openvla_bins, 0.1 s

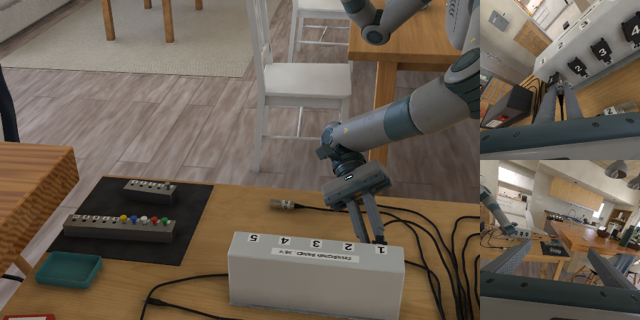R 151 -538 1681, -49 51 -71, -87 -34 36, 128. L 253 166 1080, 15 80 -58, -79 45 42, 17. Camera 761, -3 -86 -50

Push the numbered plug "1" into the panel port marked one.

128 128 128 128 128 128 255 128 129 126 128 128 128 0
